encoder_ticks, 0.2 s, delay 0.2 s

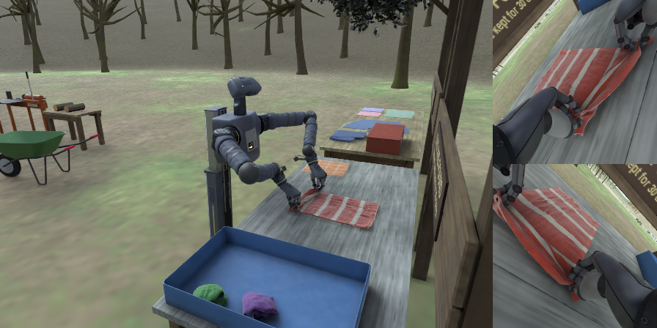R joints 78 41 -112 132 25 -82 104, 414 -114 823, 1 0 -100, 100 0 1, 1, tips 12 40 125, 24 56 124, 8 56 128, -10 43 56, -22 42 51. L joints 93 47 -120 121 40 -42 64, 471 115 841, 0 1 -100, -82 57 0, 1, tips 17 -41 123, 26 -59 125, 3 -54 124, -11 -43 56, -22 -42 51. Torso joints 668. Base. Camera 926 -1568 1616, -44 83 -34, 88 47 -2
2932,2509,778,3548,2333,1110,3234,1,12,40,125,24,56,124,8,56,128,-10,43,56,-22,42,51,3104,2581,686,3422,2508,1568,2771,1,17,-41,123,26,-59,125,3,-54,124,-11,-43,56,-22,-42,51,668,0,0,2048

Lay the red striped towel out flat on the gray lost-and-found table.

2940,2513,789,3578,2347,1085,3236,0,20,80,102,21,45,118,4,30,113,-10,43,56,-21,41,51,3149,2634,696,3521,2537,1514,2767,0,21,-77,103,21,-40,117,5,-40,116,-11,-43,55,-21,-42,51,668,0,0,2048
